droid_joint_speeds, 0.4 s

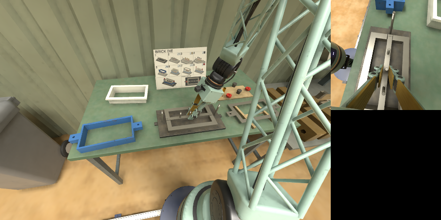R joints 19 27 137 40 29 -145, 513 -58 52, 1 33 -94, 100 -4 0, 19. Torso joints 70. Base. Head -11 48. Camera 57 195 648, 66 -13 -74, -19 -98 0

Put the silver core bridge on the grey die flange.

[-0.01, 0.01, 0.01, 0.02, -0.02, -0.01, 0.80, 0.000, 0.000, 0.000, 0.000, 0.00, 0.00]
